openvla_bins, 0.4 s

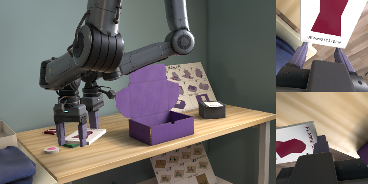R -165 133 1190, 4 98 18, 30 -19 93, 0. L -216 164 1034, 4 99 16, 95 1 -31, 68. Base. Camera 450, -4 -98 -17

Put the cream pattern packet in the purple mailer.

128 128 128 128 128 128 0 128 128 128 128 128 128 184 128 127 125
